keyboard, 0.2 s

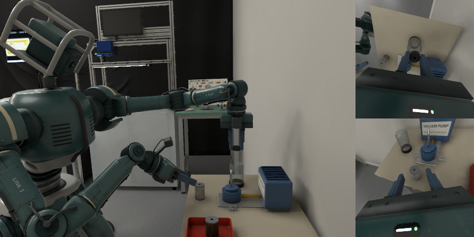R 19 375 862, 79 53 31, 37 0 -93, 56. L 201 308 975, 0 100 0, 99 0 -16, 27. Base. Camera 457, -1 20 98, 100 4 0

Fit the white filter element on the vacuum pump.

R> d2 f2 w1 L> x27
